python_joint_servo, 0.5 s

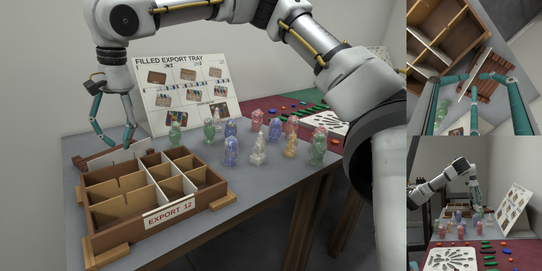R joints 148 26 -111 105 114 -78 76, 663 -49 78, 15 -1 -99, 99 -8 15, 28, tips 0 -20 200, 17 10 200, -18 11 200. Torso joints 127. Base. Camera 197 229 320, 53 -74 -41, -81 -58 -1
arm.servo_j([2.575, 0.452, -1.946, 1.839, 1.988, -1.353, 1.326])
arm.gripper.move(0.028)
arm.move_thumb(0.000, -0.020, 0.200)
arm.move_index(0.017, 0.010, 0.200)
arm.move_middle(-0.018, 0.011, 0.200)
torso.move(0.127)
base.move(0.000, 0.000, 0.000)

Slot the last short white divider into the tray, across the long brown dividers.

arm.servo_j([2.548, 0.456, -1.962, 1.868, 1.952, -1.321, 1.349])
arm.move_index(0.017, 0.010, 0.199)
